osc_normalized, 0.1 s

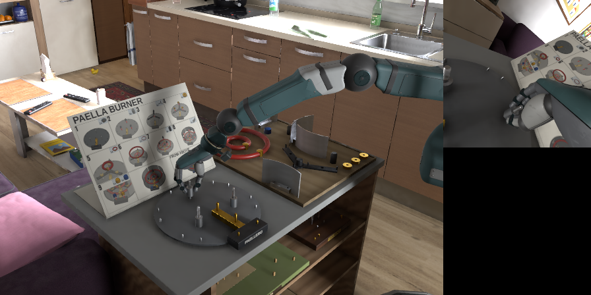R 698 436 47, 0 0 -100, 84 55 0, 11, tips 15 34 125, 24 62 126, 7 59 125. Base. Camera 3 1283 751, 50 -73 -46, -82 -57 1

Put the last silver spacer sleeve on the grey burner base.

[0.000, -0.002, -0.013, 0.000, 0.000, 0.000, 1.00, 0.000, 0.000, 0.000, 0.000, 0.000, 0.000, 0.000, 0.000, 0.000, 0.000, 0.000, 0.000]
